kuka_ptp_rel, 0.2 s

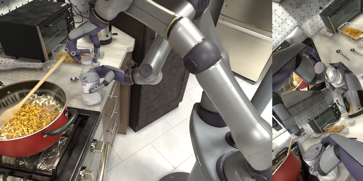R joints -28 33 119 51 -59 35, 591 -101 88, 82 46 -35, 49 -87 1, 61, tips 17 13 137, 26 91 138, 5 91 138, -15 90 134. L joints -46 54 41 -37 72 38, 592 -105 204, -2 4 -100, -99 13 3, 46, tips 17 -20 137, 25 -83 138, 5 -82 138, -11 -31 88. Camera 432 522 579, -3 -77 -64, -100 0 6

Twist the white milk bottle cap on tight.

R: GRIP(45.5)
R: SET_thumb({thumb_x 0.1, thumb_y 4.0, thumb_z 0.2})
R: SET_index({index_x 0.0, index_y -2.0, index_z 0.0})
R: SET_middle({middle_x 0.0, middle_y -2.7, middle_z -0.7})
R: SET_ring({ring_x 0.2, ring_y -1.4, ring_z 0.3})
L: GRIP(37.8)
L: SET_thumb({thumb_x 0.5, thumb_y -4.9, thumb_z 0.0})
L: SET_index({index_x 0.1, index_y 4.6, index_z 0.0})
L: SET_middle({middle_x 0.0, middle_y 5.1, middle_z 0.0})
